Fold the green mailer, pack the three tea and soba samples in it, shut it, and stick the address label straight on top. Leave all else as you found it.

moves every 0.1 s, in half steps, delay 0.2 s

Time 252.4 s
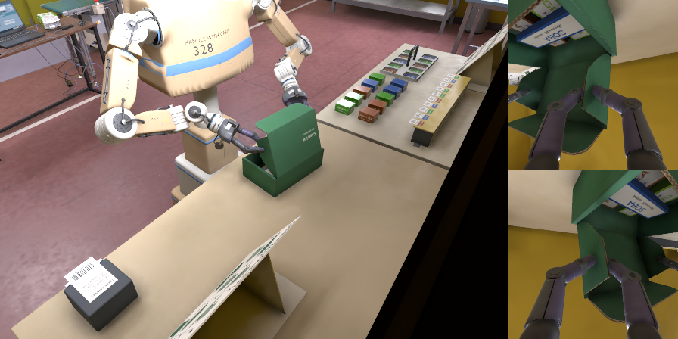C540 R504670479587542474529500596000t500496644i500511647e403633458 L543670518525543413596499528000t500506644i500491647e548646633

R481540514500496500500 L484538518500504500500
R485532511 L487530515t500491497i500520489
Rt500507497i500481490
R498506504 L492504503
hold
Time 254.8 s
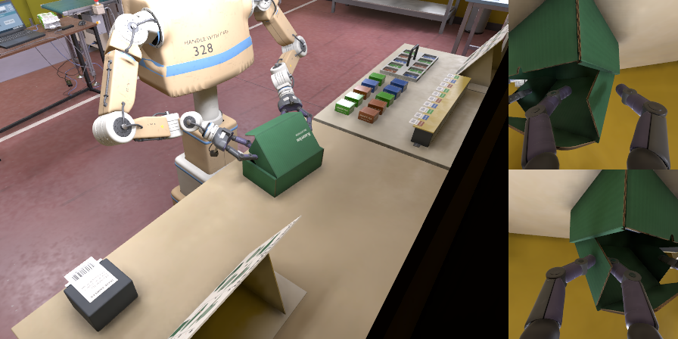C540 R500679482587542476527500596000t500496644i500511646e400637461 L540679522523542413597499526069t500543646i500458647e543647638

L486512546504506500500
L509508549506516499500
L533504553508528501500
L551496553512536501500
L559488553516540500500
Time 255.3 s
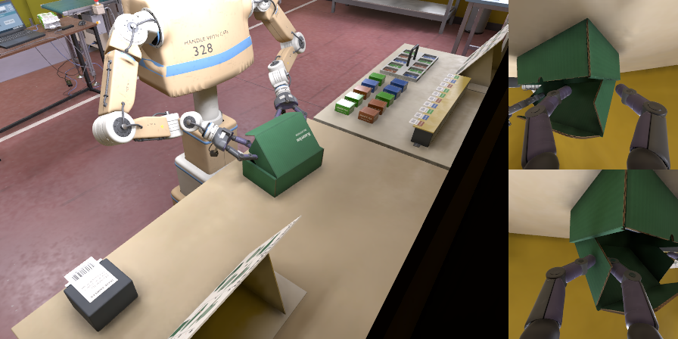C540 R500679482588542476527500596000t500496644i500511646e400637461 L537683533517545413598498518069t500543646i500458647e548639648

L558472541522540500500
L556450519530538499500
L550428495536538497500
L544412478540538494500e560444410
L529408467544542496500e562444371
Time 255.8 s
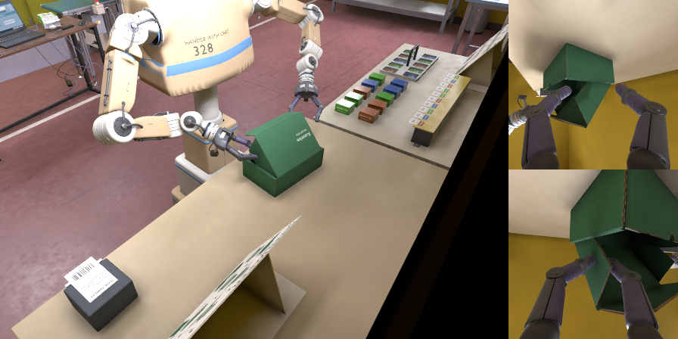C540 R500679482587542476527500596000t500496644i500511646e400637461 L551676542489561422599498484069t500543646i500458647e563615649

L503418464546546500500e551440344
L476430460545550506500e534426330
L456442458541552510500e513408324
Rt500506498i500479488 L443452451537548510500e488400328
L434464444527538509500e470410350
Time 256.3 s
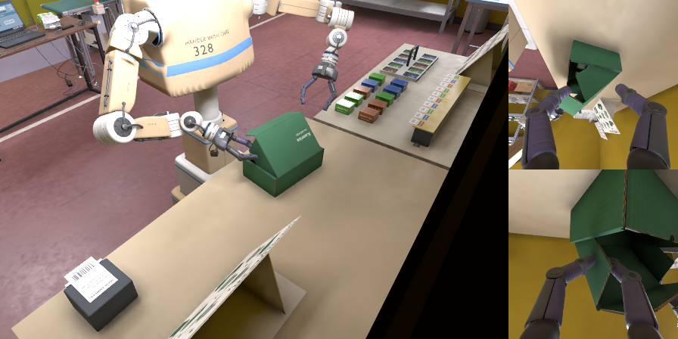C540 R500679482587542476527500596000t500496644i500511646e400637461 L554659535466582454587508451069t500543646i500458647e574603621

L427478435517524506500e458434375
L423492427508510501500e454458400
L420504425e458484418
L423510427500500500500
L434516438498500500500
